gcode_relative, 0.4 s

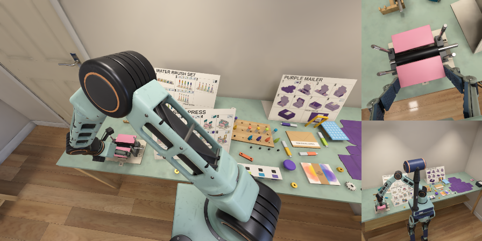R 243 501 85, 27 0 -96, -1 -100 0, 109. Base. Head 6 53. Camera -6 143 756, 60 6 -80, 11 -99 0

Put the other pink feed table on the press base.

G91 G1 X0.1 Y0.3 Z-10.2 A0.0 B0.0 C0.0 S100.8
